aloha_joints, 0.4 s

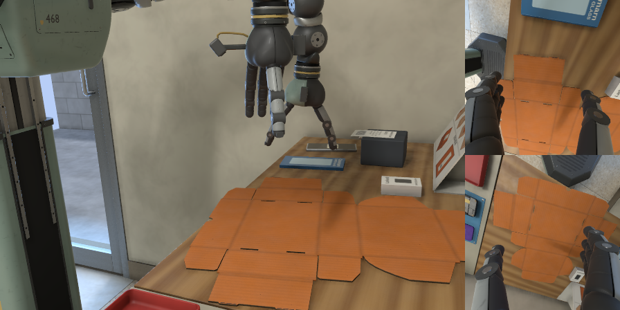R joints 118 10 -127 85 -61 32 47, 580 -68 991, -3 1 -100, -46 89 2, 126, tips 0 -75 145, 23 74 147, 0 74 147, -23 74 147. L joints 97 33 -115 85 -73 12 -30, 564 231 874, -9 -1 -100, 98 15 -9, 126, tips 0 76 145, 23 -74 147, 0 -74 147, -23 -74 147. Torso joints 735. Base. Camera 793 -760 1135, -36 89 -28, 93 37 -5
[1.699, 0.583, -1.999, 1.479, -1.268, 0.215, -0.528, 1.00, 0.000, 0.076, 0.145, 0.023, -0.074, 0.147, 0.000, -0.074, 0.147, -0.023, -0.074, 0.147, 2.060, 0.170, -2.211, 1.484, -1.059, 0.554, 0.812, 1.00, 0.000, -0.075, 0.145, 0.023, 0.074, 0.147, 0.000, 0.074, 0.147, -0.023, 0.074, 0.147, 0.735, 0.000, 0.000, 0.000]

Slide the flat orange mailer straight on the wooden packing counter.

[1.673, 0.576, -2.008, 1.462, -1.245, 0.201, -0.535, 1.00, 0.000, 0.076, 0.145, 0.023, -0.074, 0.147, 0.000, -0.074, 0.147, -0.023, -0.074, 0.147, 1.918, 0.276, -2.226, 1.410, -1.077, 0.462, 0.164, 1.00, 0.000, -0.075, 0.145, 0.023, 0.074, 0.147, 0.000, 0.074, 0.147, -0.023, 0.074, 0.147, 0.738, 0.000, 0.000, 0.000]
